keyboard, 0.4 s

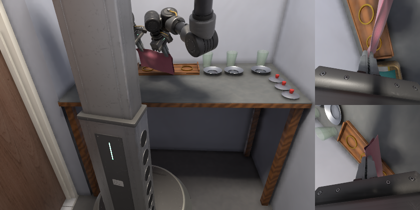R 32 356 1099, 31 87 39, -55 50 -67, 2. L -107 357 1212, 31 87 38, -55 50 -67, 2. Base. Camera 511, -3 52 85, 100 5 0

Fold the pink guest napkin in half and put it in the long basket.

R> x2 L> x2 B -16 -2 13.5
